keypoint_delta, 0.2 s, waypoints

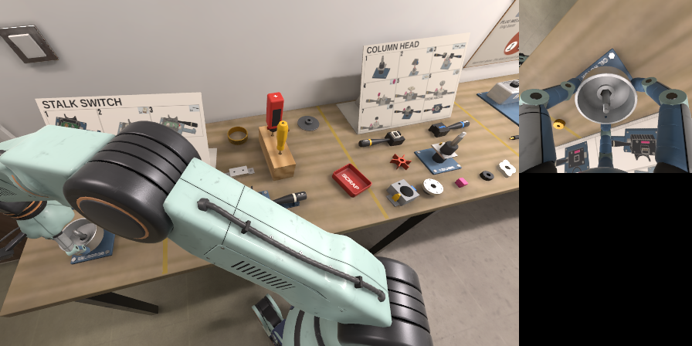R -453 548 206, 0 100 0, -60 0 80, 79, tips 0 -47 146, 42 24 146, -40 24 146. Base. Head -33 54. Camera 1466, 0 81 59, 100 0 0

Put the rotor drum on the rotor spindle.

R499509500494499512510500488t500538488i455472478m543474478 B500500500 E501500
